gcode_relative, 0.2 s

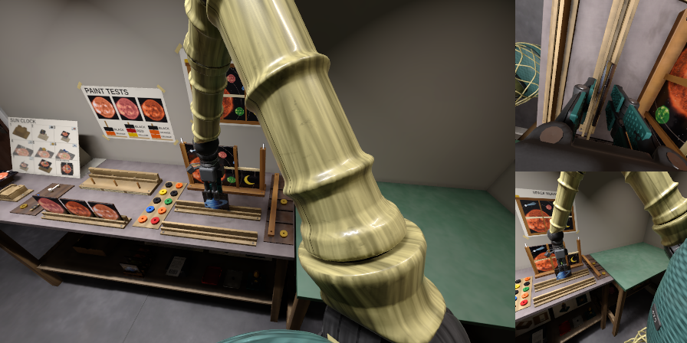R 698 -284 101, 0 0 -100, 69 -72 0, 29. Base. Head -38 37. Camera 119 -54 661, 63 -49 -60, -62 -79 0

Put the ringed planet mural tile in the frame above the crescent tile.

G91 G1 X-0.7 Y0.3 Z0.6 A-0.3 B-0.4 C0.0 S0.0
